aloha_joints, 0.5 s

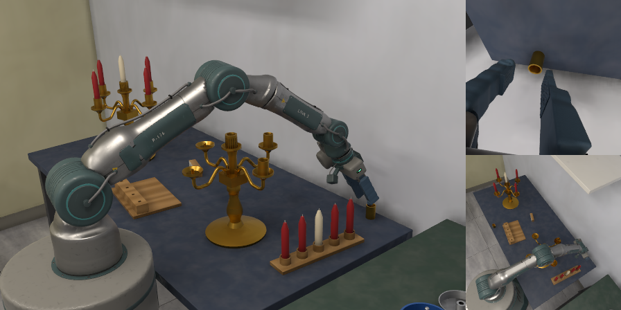R joints 11 58 67 -4 26 7, 827 -165 81, 45 -12 -88, 25 97 -1, 45. Torso joints 125. Base. Camera -385 -1073 841, 58 72 -39, 77 -64 -5
[0.194, 1.018, 1.178, -0.078, 0.453, 0.123, 0.50, 0.125, 0.000, 0.000, 0.000]

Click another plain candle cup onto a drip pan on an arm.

[0.194, 1.125, 1.054, -0.075, 0.470, 0.118, 0.50, 0.125, 0.000, 0.000, 0.000]
